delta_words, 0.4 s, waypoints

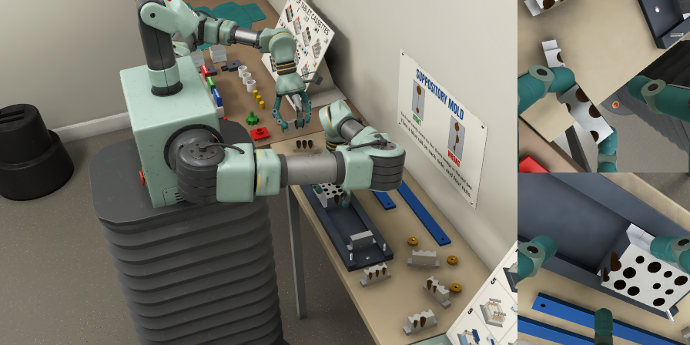R 109 1083 1297, 0 100 3, -28 -3 96, 85, tips 0 -51 147, 44 25 146, -44 25 146. L 14 1040 1584, 12 91 -41, 26 -42 -87, 53, tips 0 31 145, 34 -15 146, -33 -15 146. Base. Camera 1164, -6 61 79, 100 10 0

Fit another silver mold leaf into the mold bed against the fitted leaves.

R right 50 up 18 near 143 tipnear 10 tipright 3 open 1t500500500i500500500m500500500 L right 0 tipaway 0 close 15t500500500i488502498m511502498 B500500500
